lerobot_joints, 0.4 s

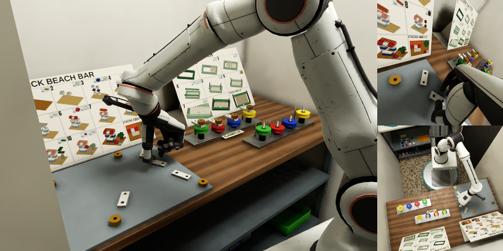R joints -29 25 100 -55 67 87, 612 197 846, -6 10 -99, 57 -81 -12, 14, tips 24 41 154, 25 92 156, 9 62 105, -14 57 94, -31 55 85. Torso joints 427. Base. Camera -155 471 1330, 81 -41 -41, -45 -89 -1
{"j1.pos": -29.3, "j2.pos": 24.6, "j3.pos": 100.1, "j4.pos": -54.7, "j5.pos": 67.2, "j6.pos": 86.7, "grip.pos": 10, "thumb_x.pos": 24.2, "thumb_y.pos": 41.2, "thumb_z.pos": 154.3, "index_x.pos": 24.7, "index_y.pos": 92.1, "index_z.pos": 156.5, "middle_x.pos": 8.6, "middle_y.pos": 61.5, "middle_z.pos": 105.2, "ring_x.pos": -14.1, "ring_y.pos": 57.1, "ring_z.pos": 94.1, "little_x.pos": -30.6, "little_y.pos": 55.2, "little_z.pos": 85.0, "t1.pos": 427.3, "forward.pos": 0.0, "left.pos": 0.0, "turn_left.pos": 0.0}

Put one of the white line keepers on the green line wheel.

{"j1.pos": -29.1, "j2.pos": 24.5, "j3.pos": 100.2, "j4.pos": -54.7, "j5.pos": 67.0, "j6.pos": 86.6, "grip.pos": 10, "thumb_x.pos": 24.1, "thumb_y.pos": 41.4, "thumb_z.pos": 154.3, "index_x.pos": 24.6, "index_y.pos": 91.5, "index_z.pos": 156.4, "middle_x.pos": 8.3, "middle_y.pos": 61.8, "middle_z.pos": 105.9, "ring_x.pos": -14.5, "ring_y.pos": 57.2, "ring_z.pos": 94.1, "little_x.pos": -29.9, "little_y.pos": 55.3, "little_z.pos": 85.3, "t1.pos": 427.4, "forward.pos": -0.1, "left.pos": -0.2, "turn_left.pos": 0.0}
